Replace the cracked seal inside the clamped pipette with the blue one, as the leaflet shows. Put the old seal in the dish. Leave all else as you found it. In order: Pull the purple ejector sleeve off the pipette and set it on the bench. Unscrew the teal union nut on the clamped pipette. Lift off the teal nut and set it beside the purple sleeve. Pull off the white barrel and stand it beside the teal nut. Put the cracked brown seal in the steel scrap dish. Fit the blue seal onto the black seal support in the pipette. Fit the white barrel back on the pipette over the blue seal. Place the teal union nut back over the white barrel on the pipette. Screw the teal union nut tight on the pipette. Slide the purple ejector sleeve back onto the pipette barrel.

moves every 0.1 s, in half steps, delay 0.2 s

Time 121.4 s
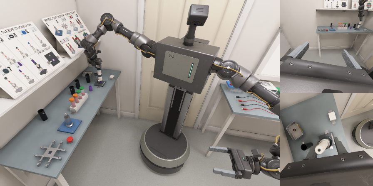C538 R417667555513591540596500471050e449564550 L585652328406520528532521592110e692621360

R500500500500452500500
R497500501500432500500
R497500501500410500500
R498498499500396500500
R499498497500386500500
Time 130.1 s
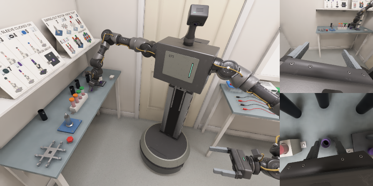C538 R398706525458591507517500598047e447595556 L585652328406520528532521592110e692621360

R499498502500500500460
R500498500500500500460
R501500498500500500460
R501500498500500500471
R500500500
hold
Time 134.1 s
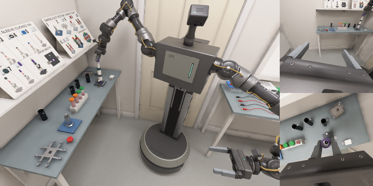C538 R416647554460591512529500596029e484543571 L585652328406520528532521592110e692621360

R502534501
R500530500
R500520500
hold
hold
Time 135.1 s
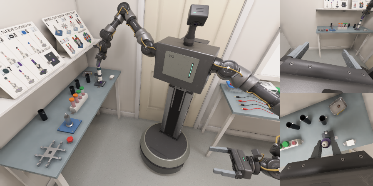C538 R417656554459591512529500596029e480549572 L585652328406520528532521592110e692621360

R500518500
R500518500
R500526500
R500532500
R500532500
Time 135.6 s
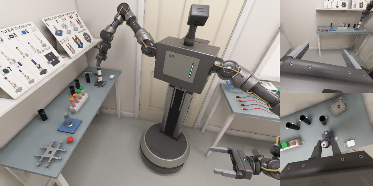C538 R417657554458590513530500596029e479550572 L585653328406520528532521592110e692621360

hold
hold
hold
R500522500
R500512500
R500506500
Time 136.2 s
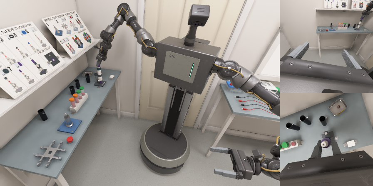C538 R417657554458590513530500595029e479550572 L585653328406520529532520592110e692621360

R500502500
R500498500
R500496500
hold
hold
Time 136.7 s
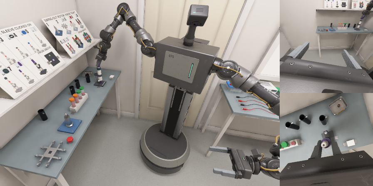C538 R416657554459591512529500596029e479549572 L585652329406520528532521592110e692621360

R500496500500500500531
hold
hold
hold
hold
hold
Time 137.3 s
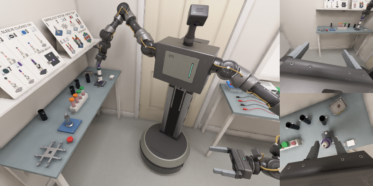C538 R416657554459590512529500596060e479549572 L585652328406520528532521592110e692621360

R504500500
R523490492
R545478485
R562468479
R572462477
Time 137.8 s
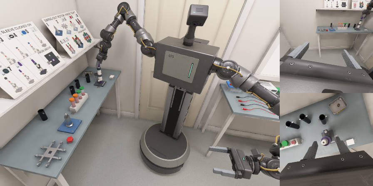C538 R422654552459591512529500596060e482546572 L585652329406520528532521592110e692621360

R572458477
R568458480
R556464484
R542476487
R520488493
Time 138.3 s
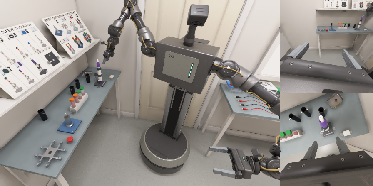C538 R438645548459590513529500596060e494536570 L585652328406520528532521592110e692621360

R505496498
hold
hold
hold
hold
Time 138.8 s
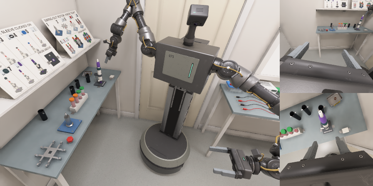C538 R440643547459591512529500596060e496534569 L585652329406520528532521592110e692621360

hold
hold
hold
hold
hold
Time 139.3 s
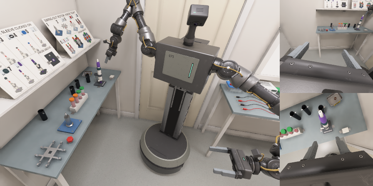C538 R440643547459591512529500596060e496534569 L585652328406520528532521592110e692621360

hold
hold
hold
hold
hold
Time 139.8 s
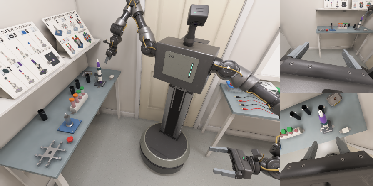C538 R440643547459591512529500596060e496534569 L585652328406520528532521592110e692621360

done
